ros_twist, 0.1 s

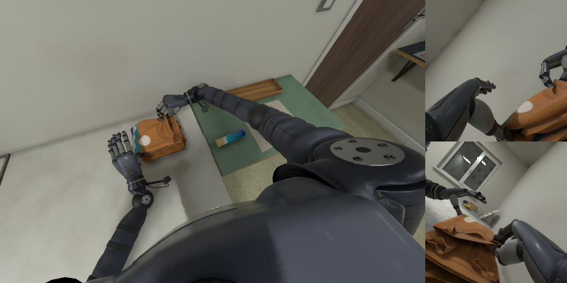R 601 -2 114, 2 68 -73, 3 73 68, 0, tips 16 45 122, 21 58 126, 4 56 125, -13 51 122, -28 54 109. L 497 155 138, 97 0 -24, -24 0 -97, 96, tips 15 12 123, 21 -106 124, 4 -106 125, -13 -107 122, -28 -104 102. Base. Head -25 60. Camera 111 -28 639, 45 -21 -87, -42 -91 0

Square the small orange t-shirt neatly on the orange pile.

right_twist: {linear: {x: 0.005, y: -0.013, z: 0.000}, angular: {x: 0.00, y: 0.00, z: 0.00}}
right_gripper: {position: 0.000}
right_thumb: {thumb_x: 0.000, thumb_y: 0.000, thumb_z: 0.000}
right_index: {index_x: 0.000, index_y: 0.000, index_z: 0.000}
right_middle: {middle_x: 0.000, middle_y: 0.000, middle_z: 0.000}
right_ring: {ring_x: 0.000, ring_y: 0.000, ring_z: 0.000}
right_little: {little_x: 0.000, little_y: 0.000, little_z: 0.000}
left_twist: {linear: {x: 0.000, y: 0.000, z: 0.000}, angular: {x: 0.00, y: 0.00, z: 0.00}}
left_gripper: {position: 0.096}
left_thumb: {thumb_x: 0.000, thumb_y: 0.000, thumb_z: 0.000}
left_index: {index_x: 0.000, index_y: 0.000, index_z: 0.000}
left_middle: {middle_x: 0.000, middle_y: 0.000, middle_z: 0.000}
left_ring: {ring_x: 0.000, ring_y: 0.000, ring_z: 0.000}
left_little: {little_x: 0.000, little_y: 0.000, little_z: 0.000}
cmd_vel: {linear: {x: 0.000, y: 0.000}, angular: {z: 0.00}}
head: {pan: 0.00, tilt: 0.00}
